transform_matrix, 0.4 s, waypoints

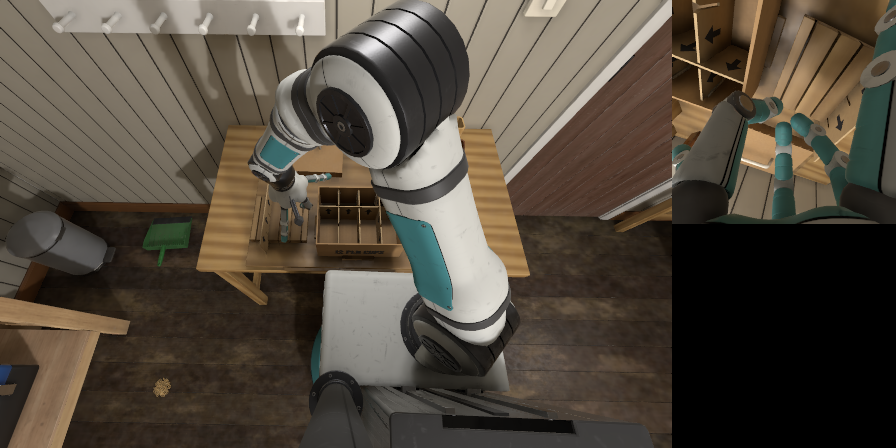R 410 317 164, 16 -10 -98, 53 85 0, 14, tips 0 -15 147, 109 -35 133, 9 13 147, -9 12 147, -109 -35 133. Base. Camera 2 191 902, 42 1 -91, 4 -100 0
matrix: -0.834 0.526 0.164 0.410 0.517 0.850 -0.100 0.317 -0.192 0.002 -0.981 0.164; gripper: 0.014; thumb: 0.000 -0.015 0.147; index: 0.109 -0.035 0.133; middle: 0.009 0.013 0.147; ring: -0.009 0.012 0.147; little: -0.109 -0.035 0.133
base: 0.000 0.000 0.000

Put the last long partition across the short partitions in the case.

matrix: -0.971 0.069 0.227 0.399 0.069 0.998 -0.010 0.407 -0.227 0.006 -0.974 0.159; gripper: 0.015; index: 0.113 -0.036 0.129; middle: 0.009 0.012 0.147; little: -0.112 -0.036 0.129
